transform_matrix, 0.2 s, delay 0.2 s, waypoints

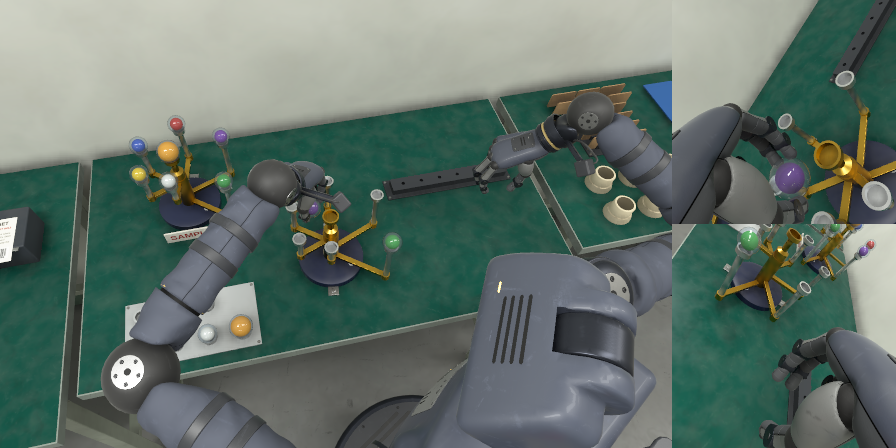R 316 -411 203, -1 0 -100, 71 70 0, 37, tips 15 21 124, 24 73 125, 6 73 125, -10 41 66, -22 39 59. L 518 -79 234, 0 0 -100, -49 87 0, 34, tips 15 -21 124, 24 -70 125, 6 -70 125, -10 -43 56, -22 -42 51. Base. Camera 98 242 1008, 39 -36 -85, -67 -74 1
right matrix: -0.704 0.710 -0.005 0.316 0.710 0.704 0.000 -0.411 0.003 -0.004 -1.000 0.203; gripper: 0.037; thumb: 0.015 0.021 0.124; index: 0.024 0.073 0.125; middle: 0.006 0.073 0.125; ring: -0.010 0.041 0.066; little: -0.022 0.039 0.059
left matrix: -0.869 -0.494 -0.002 0.518 -0.494 0.869 0.001 -0.079 0.001 0.002 -1.000 0.234; gripper: 0.034; thumb: 0.015 -0.021 0.124; index: 0.024 -0.070 0.125; middle: 0.006 -0.070 0.125; ring: -0.010 -0.043 0.056; little: -0.022 -0.042 0.051
base: 0.000 0.000 0.000

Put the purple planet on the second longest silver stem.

right matrix: -0.698 0.716 0.001 0.316 0.716 0.698 -0.002 -0.411 -0.003 -0.001 -1.000 0.203; little: -0.021 0.039 0.059
left matrix: -0.869 -0.495 -0.001 0.506 -0.495 0.869 0.002 -0.138 0.000 0.003 -1.000 0.235; gripper: 0.019; thumb: 0.016 -0.032 0.122; index: 0.023 -0.066 0.124; middle: 0.006 -0.066 0.124; ring: -0.011 -0.043 0.056; little: -0.021 -0.041 0.051
